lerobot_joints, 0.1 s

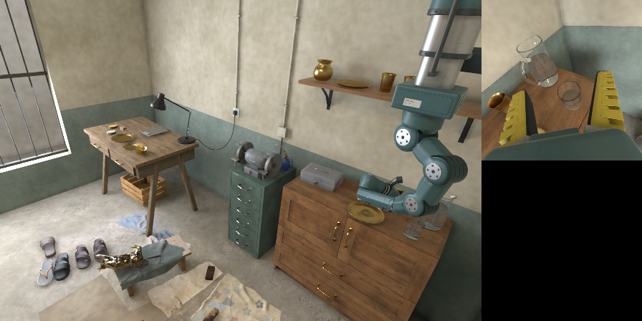R joints -61 -66 64 72 -62 -98 -64, 252 -23 1031, 63 -67 -39, -73 -68 0, 92. Torso joints 471. Base. Camera -1123 -174 1781, 65 60 -46, 69 -72 4
{"j1.pos": -61.1, "j2.pos": -65.7, "j3.pos": 64.1, "j4.pos": 71.6, "j5.pos": -61.8, "j6.pos": -97.6, "j7.pos": -64.2, "grip.pos": 100, "t1.pos": 470.6, "forward.pos": 0.0, "left.pos": 0.0, "turn_left.pos": 0.0}

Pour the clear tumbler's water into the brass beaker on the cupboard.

{"j1.pos": -61.0, "j2.pos": -66.5, "j3.pos": 64.6, "j4.pos": 72.7, "j5.pos": -61.9, "j6.pos": -97.9, "j7.pos": -65.0, "grip.pos": 100, "t1.pos": 444.5, "forward.pos": 0.0, "left.pos": 0.3, "turn_left.pos": 0.0}
